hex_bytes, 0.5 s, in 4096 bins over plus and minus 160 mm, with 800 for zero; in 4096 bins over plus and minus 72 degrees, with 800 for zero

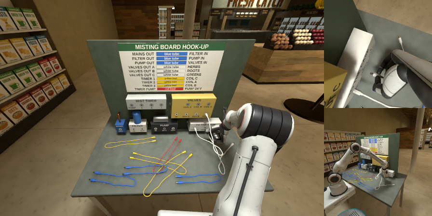R 356 727 633, -67 67 32, 71 70 2, 0, tips 24 52 154, 26 79 156, 9 64 89, -14 61 79, -32 59 72. Base. Camera 1584, 0 59 81, 100 0 0

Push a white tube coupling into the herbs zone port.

9817F18677F785E81AFFF800800800800800800800800800800800800800800800800800800
